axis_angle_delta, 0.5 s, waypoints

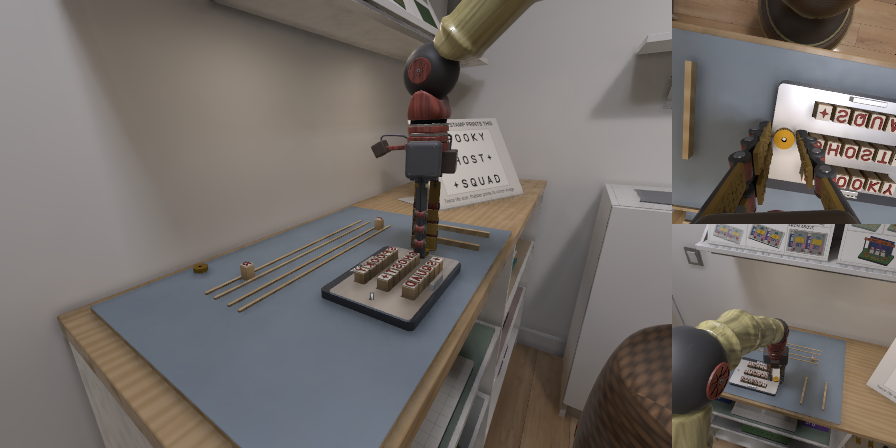R 443 142 54, 0 -1 -100, -58 82 0, 29. Camera 68 533 261, 83 -47 -31, -50 -86 -3

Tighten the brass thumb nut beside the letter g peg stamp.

position: 0.0 0.0 0.0; rotation: 0.00 0.00 1.00 52.7; gripper: 2.8
